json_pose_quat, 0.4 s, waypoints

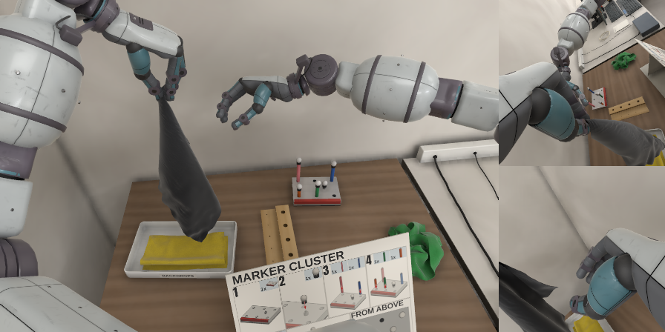R 780 139 425, -39 79 -47, 88 47 7, 34, tips 22 31 153, 30 85 155, 6 85 155. L 686 274 578, 14 2 -99, -8 100 1, 0, tips 19 -46 154, 27 -62 155, 6 -58 153. Base. Camera 28 240 931, 73 -14 -66, -24 -97 -6
{"right": {"position": [0.780, 0.139, 0.425], "rotation": [0.427, -0.426, -0.744, -0.289], "gripper": 0.034, "thumb": [0.022, 0.031, 0.153], "index": [0.030, 0.085, 0.155], "middle": [0.006, 0.085, 0.155]}, "left": {"position": [0.686, 0.274, 0.578], "rotation": [0.071, -0.039, 0.997, 0.005], "gripper": 0.000, "thumb": [0.019, -0.046, 0.154], "index": [0.027, -0.062, 0.155], "middle": [0.006, -0.058, 0.153]}, "base": [0.000, 0.000, 0.000]}

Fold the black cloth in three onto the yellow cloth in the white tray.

{"right": {"position": [0.777, 0.194, 0.424], "rotation": [0.452, -0.364, -0.744, -0.330], "gripper": 0.031, "thumb": [0.021, 0.033, 0.153], "index": [0.030, 0.083, 0.155], "middle": [0.006, 0.084, 0.155]}, "left": {"position": [0.687, 0.275, 0.578], "rotation": [0.070, -0.042, 0.997, 0.006], "thumb": [0.024, -0.074, 0.144], "index": [0.028, -0.046, 0.147], "middle": [0.007, -0.053, 0.150]}}
